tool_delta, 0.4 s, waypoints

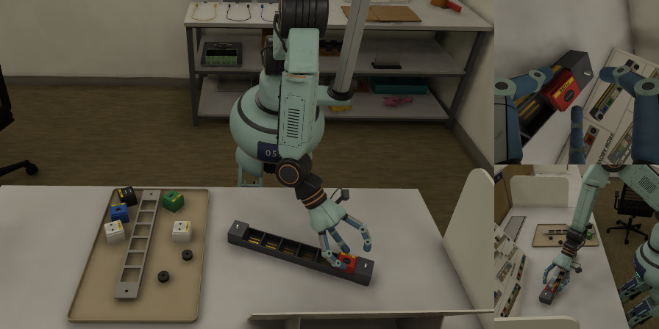R 267 793 669, 57 69 -45, 8 -59 -81, 66, tips 0 -41 147, 35 20 146, -36 21 147. Base. Camera 855, 1 62 79, 100 -2 0

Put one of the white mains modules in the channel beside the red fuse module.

R477513438500497506499t500500500i500500500m500500500 B500500500
